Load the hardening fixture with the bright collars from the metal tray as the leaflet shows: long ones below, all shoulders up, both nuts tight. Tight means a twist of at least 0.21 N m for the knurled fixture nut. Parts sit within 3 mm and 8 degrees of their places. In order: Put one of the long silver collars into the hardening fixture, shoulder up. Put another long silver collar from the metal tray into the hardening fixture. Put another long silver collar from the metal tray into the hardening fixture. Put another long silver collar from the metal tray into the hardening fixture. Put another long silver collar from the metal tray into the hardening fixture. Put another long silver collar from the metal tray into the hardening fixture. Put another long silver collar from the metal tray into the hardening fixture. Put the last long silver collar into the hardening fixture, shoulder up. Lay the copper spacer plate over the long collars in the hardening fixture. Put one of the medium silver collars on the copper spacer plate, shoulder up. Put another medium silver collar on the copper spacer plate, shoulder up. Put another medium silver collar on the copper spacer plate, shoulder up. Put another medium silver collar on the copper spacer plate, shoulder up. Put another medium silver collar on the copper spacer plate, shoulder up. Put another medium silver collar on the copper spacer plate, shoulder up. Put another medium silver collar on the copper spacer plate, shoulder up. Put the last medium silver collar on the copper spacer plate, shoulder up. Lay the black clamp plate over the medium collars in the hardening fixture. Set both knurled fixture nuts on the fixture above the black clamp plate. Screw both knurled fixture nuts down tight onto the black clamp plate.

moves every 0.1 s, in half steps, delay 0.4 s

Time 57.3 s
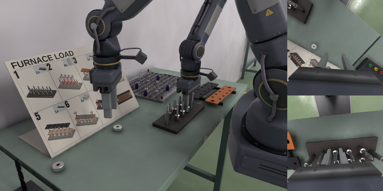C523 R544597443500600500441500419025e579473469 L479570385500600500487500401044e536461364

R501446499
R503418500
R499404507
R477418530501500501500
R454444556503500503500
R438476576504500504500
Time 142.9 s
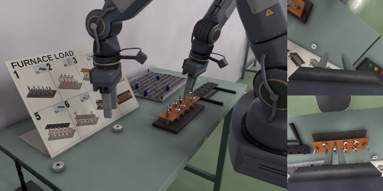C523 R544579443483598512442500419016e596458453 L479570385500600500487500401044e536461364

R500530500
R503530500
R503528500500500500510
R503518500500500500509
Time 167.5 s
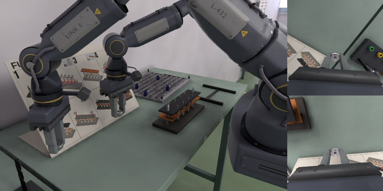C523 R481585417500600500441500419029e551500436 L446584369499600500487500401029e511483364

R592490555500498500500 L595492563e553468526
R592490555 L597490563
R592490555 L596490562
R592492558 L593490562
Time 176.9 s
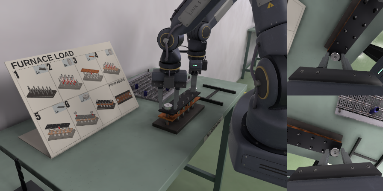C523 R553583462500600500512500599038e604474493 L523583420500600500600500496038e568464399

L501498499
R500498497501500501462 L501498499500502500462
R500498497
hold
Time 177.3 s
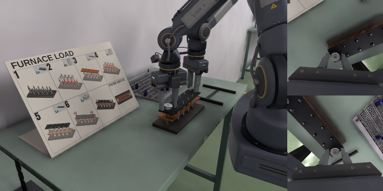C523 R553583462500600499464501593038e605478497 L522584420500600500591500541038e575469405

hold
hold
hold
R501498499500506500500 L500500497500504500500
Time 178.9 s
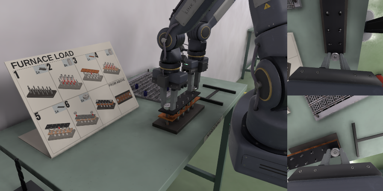C523 R553583462499600500582501557029e604471488 L523583420500600499567500426029e563462394

R500500497500614500500 L500500497499606499500
R500500497500612500500 L500500497500604500500
R500500497499612499500 L500500497500604500500
R500500497500612500500 L500500497499604499500
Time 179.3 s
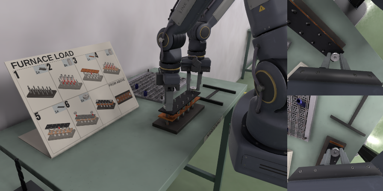C523 R553583462499600500597501478029e602467483 L523583420500600500495500400029e555461387

R500500497500612500500 L500500497499604499500
R500500497500612500500 L500500497500604500500
R501500499500614500500 L501500499500606500500
R501500499499614501500 L501500499500606500500
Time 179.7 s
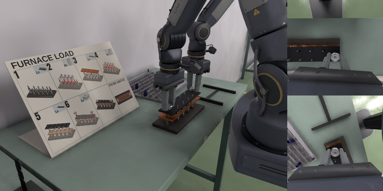C523 R553583462500600500549500413029e601464476 L523583420500600500427500432029e547461381

R501500499499614501500 L501500499500606500500
R501500499500612500500e491494475 L501500499499606499500
R501500499500612500500 L501500499499606499500
R501500499500614500500 L501500499499606499500e476510485
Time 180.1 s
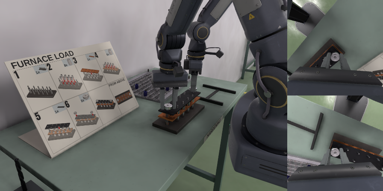C523 R553583462500600500469500405029e599462470 L523584420500600500400500503029e540462376

R501500499500612500500 L501500499500604497500
R501500499499614501500 L501500499499606499500
R501500499500614500500 L501500499500608500500
R501500499500612500500 L501500499500606500500
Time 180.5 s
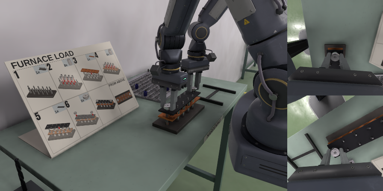C523 R553583462500600500410500457029e598460464 L523584420499600500430500571029e534464371

R501500499500612500500 L501500499500604500500
R501500499500608500500 L501500499499602499500
R501500499500598500500 L503500497499592499500
R501500499500582500510 L503500497500576500510
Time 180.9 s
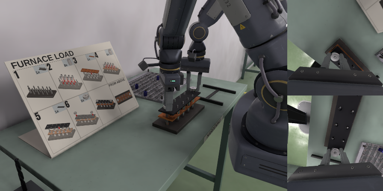C523 R553584462500600500408500539029e595459456 L523584420500600500501500600029e528467368

R501500499500554500500 L501500496500550500500
R501500499500524500500 L501500496500524500500
R501500499500508500500 L501500496500508500500
R501498499 L501500499
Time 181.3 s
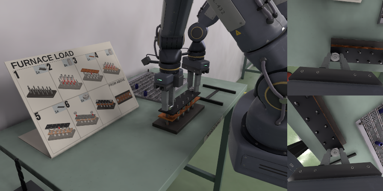C523 R553584462500600500460500591029e593459447 L523584420500600500565500576029e523470364

hold
hold
hold
hold
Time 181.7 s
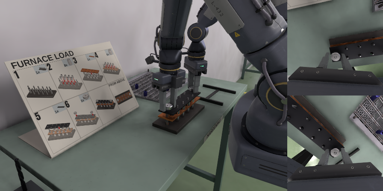C523 R553584461500600500477500597039e591459443 L522584419500600500578500563039e522471363

R503500500499468501500 L501498499500470500500
R503500500500434500500 L501498499500438500500
R503498500500408500500 L503498500500414500500
R501498499500396500500 L503500500500402500500
R501498499500386500500 L503500500499394501500
R501500499500386500500e512504551 L501498501499394501500
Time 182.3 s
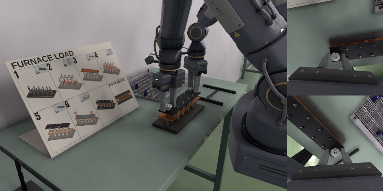C523 R553584461500600500469500595039e592459445 L522584419500600500572500569039e522471363

R501500501500388500500 L500498500500396500500
R501498501500388500500 L501498499500394500500e530484521
R501498499500388500500 L501498499501396501500
R501498499499388501500 L503498500500394503500
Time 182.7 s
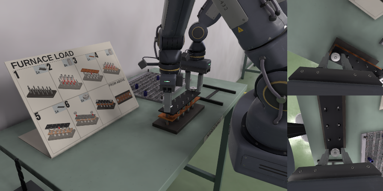C523 R553584461500600500413500549039e594459453 L523584419500600500511500599039e527468366

R501500499500386500500 L501500499500394500500
R501500499500388500500 L501500499500396500500
R501498499500388500500 L501498499500396500500
R501498499501388501500 L501498499500394500500
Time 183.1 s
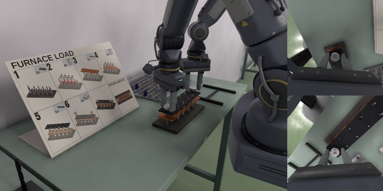C523 R553584462500600500405500469039e597460462 L522584420500600500439500579039e533465371

R501500499501388501500 L501498499500394500500
R501500499500388500500 L501500499500394500500
R501498499500386500500 L503500500500394500500
R501498499500386500500 L501500499499394501500
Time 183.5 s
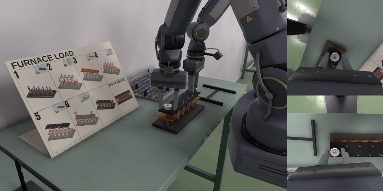C523 R553584462500600500458500409039e599462469 L522584420500600500401500514039e538463375

R501500499500388500500 L501498499499396501500
R501500499500388500500 L501498499500396500500
R501498499501386501500 L501500499501394501500e539500532
R501498499501388501500 L501500499501396501500
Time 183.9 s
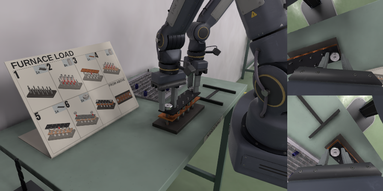C523 R553584462500600500539500408039e600464476 L523584420500600500420500440039e544461380

R503500497500388500500 L503498497500394500500
R501500499500388500500 L501498499500394500500
R501498499500386500500 L501500499500396500500
R501498499501388501500 L501500499500396500500
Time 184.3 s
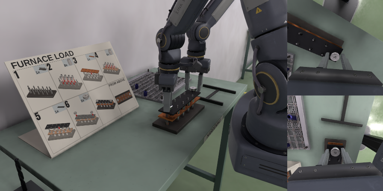C523 R553583462500600500594500466039e602467482 L522584420500600500484500401039e552461386

R501500499501388501500 L500498497500394500500
R501500499500386500500 L501498499500394503500
R501498499500386500500 L501500499499396501500
R501498499500390500500 L501500499500398500500
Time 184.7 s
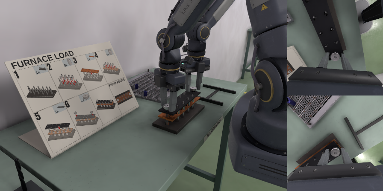C523 R553584462500600500589500546039e603470487 L523584420500600500558500418039e560462392

R501500499500402500500 L500498497501408501500
R500500497500420500500 L501498496501426501500
R500498497501452501500 L501500499500456500500
L501500499500484500500
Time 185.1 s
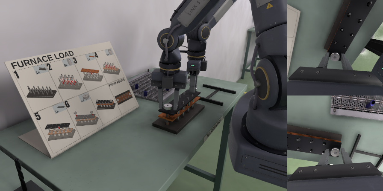C523 R553584462500600500526500597039e604474493 L523584420500600499598500482039e568465399

R501498499500498500500
R501500499500500500461 L500498497500502500461
hold
hold
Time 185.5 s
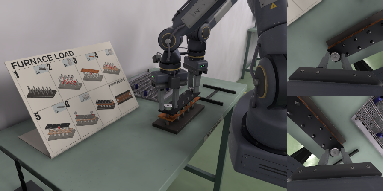C523 R553584462500600500468500595039e605477496 L523584420500600500593500537039e574468404

L503500497500500500500
R501498499
hold
R501498499500506500500 L500500497500504500500
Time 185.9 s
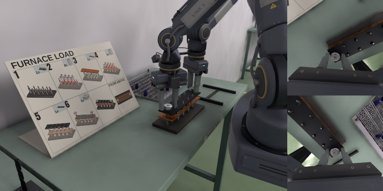C523 R553584462500600500468500595039e605478496 L522584420500600500593500536039e574468404

R501498499500532500500e500500500 L500500497500530500500
R501498499500564500500 L500500497500560500500
R501498499500590500500 L501500496500584500500
R501498499500606500500 L501500496500598500500
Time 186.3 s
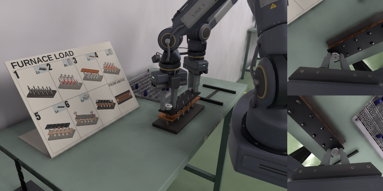C523 R553584462500600500468500595029e605478496 L523584420500600500593500536029e574468404

R501498499500610500500 L500500497500604500500
R501498499499610499500 L500500497500604500500
R501498499499612499500 L500500497500604500500
R501498499500614500500 L500500497499606499500
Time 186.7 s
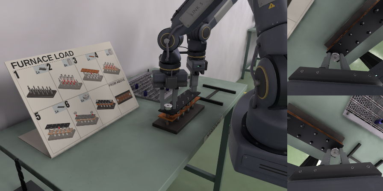C523 R553584462500600500508500600029e604476494 L523584420500600500600500499029e570466400

R501498499500614500500 L500500497499606499500
R501498499500614500500 L500500497500606500500
R500498497500612500500 L500500497501604499500
R500498497500612500500 L500500497499604499500
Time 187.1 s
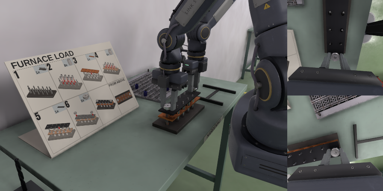C523 R553584462500600500578500562029e603472489 L523584420500600500571500430029e562462393

R500498497500614500500 L500500497500606500500
R500498497500614500500 L500500497500608500500
R500498497500614500500 L500500497500606500500
R500498497500614500500 L500500497500606500500
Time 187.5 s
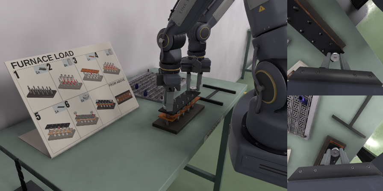C523 R553584462500600500597500475029e602467481 L523584420500600500493500400029e552461385

R500498497500614500500 L500500497499606499500e470506482
R500498497499614501500 L501500499499606499500
R500498497499614501500 L501500499500606500500
R501498499500614500500 L501500499500608500500
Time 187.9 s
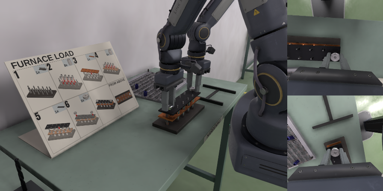C523 R553584462500600500547500411029e600464475 L523584420500600500425500434029e544461379

R500498497499616499500 L501500499500608500500
R501498499499612501500 L501500499501604499500
R501498499499612501500 L501500499501606499500
R501498499500612500500 L501500499500604500500
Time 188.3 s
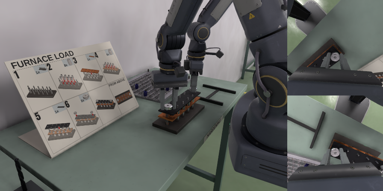C523 R553584462500600500466500406029e598461468 L523584420500600499400500507029e538463375

R501498499500612500500e491496472 L501500499499604499500
R501498499500614500500 L501500499499606499500
R501498499500612500500 L501500499500604500500
R501498499500612500500 L501500499500604500500
